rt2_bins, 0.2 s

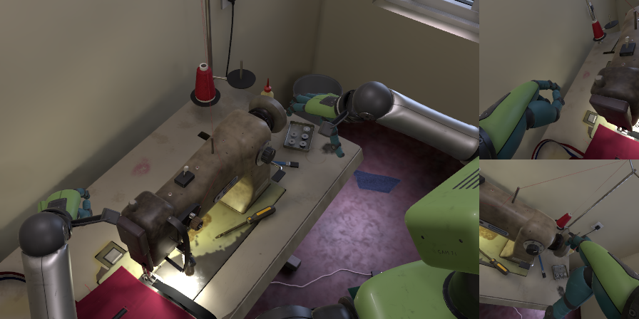R 594 20 1057, 9 0 -100, 86 50 8, 96, tips 15 -33 109, 21 126 110, 4 128 110, -13 128 107, -30 123 86. L 438 538 1055, 16 -6 -98, -98 -9 -16, 0, tips 33 -78 95, 29 -110 122, 6 -40 64, -10 -37 59, -22 -37 54. Camera -173 336 1908, 64 -12 -76, -18 -98 1

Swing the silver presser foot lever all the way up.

0 150 134 122 128 122 135 0 128 129 129 128 128 128 128 127 129 128 127 129 127 127 129 131 136 104 127 116 103 255 128 128 128 128 128 128 128 128 128 128 128 128 128 128 128
